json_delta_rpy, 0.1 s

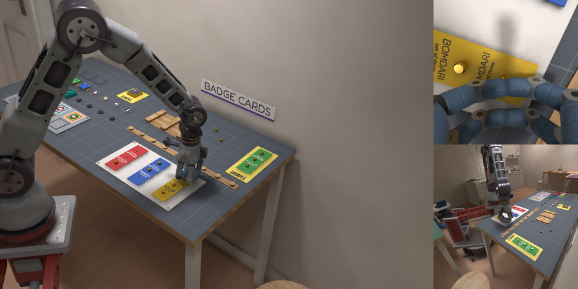R 401 -485 817, 1 1 -100, 88 -48 1, 0, tips 18 -4 128, 18 6 128, -18 5 130, -18 -5 130. Base. Camera -576 -355 1657, 80 -17 -58, -18 -98 5

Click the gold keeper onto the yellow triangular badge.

{"arm": {"position": {"x": 7.4, "y": -5.8, "z": 8.5}, "rotation": {"roll": -0.1, "pitch": 0.1, "yaw": -0.2}, "thumb": {"thumb_x": 0.0, "thumb_y": -11.2, "thumb_z": 5.4}, "index": {"index_x": 0.0, "index_y": 15.0, "index_z": 8.4}, "middle": {"middle_x": 0.0, "middle_y": 16.5, "middle_z": 10.0}, "ring": {"ring_x": 0.0, "ring_y": -16.5, "ring_z": 10.0}}}
